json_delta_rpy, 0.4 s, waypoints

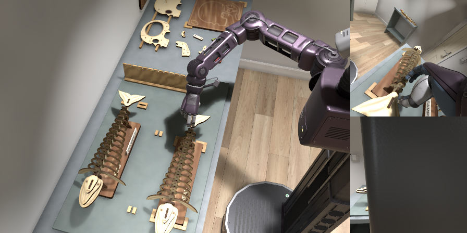R 489 -64 202, 0 0 -100, 6 100 0, 43, tips 13 12 105, 20 67 106, 5 67 106, -8 34 56, -18 33 50. Base. Camera 402 703 1289, 12 -57 -81, -98 -21 0

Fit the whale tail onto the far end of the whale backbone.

{"arm": {"position": {"x": -63.6, "y": -44.8, "z": 29.0}, "rotation": {"roll": 0.0, "pitch": 0.0, "yaw": 0.1}, "grip": 1.00, "thumb": {"thumb_x": 0.0, "thumb_y": -23.0, "thumb_z": -2.0}, "index": {"index_x": 0.0, "index_y": 21.5, "index_z": -1.8}, "middle": {"middle_x": 0.0, "middle_y": 23.0, "middle_z": 0.0}, "ring": {"ring_x": 0.0, "ring_y": 0.0, "ring_z": 0.1}, "little": {"little_x": 0.2, "little_y": 0.0, "little_z": 0.1}}, "base": {"forward": -0.1, "left": 0.0, "turn_left": 0.0}}
